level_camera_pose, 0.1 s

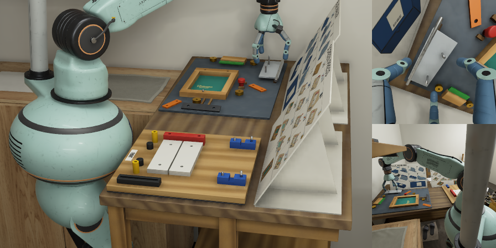R 259 693 2019, 0 100 0, -97 0 25, 101, tips 0 -58 147, 51 29 146, -50 29 147. Base. Camera 766, -1 42 91, 100 3 0
R565673755500600500403500525101t500500500i500500500m500500500 B500500500

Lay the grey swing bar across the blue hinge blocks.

R565677755500600500403500525101
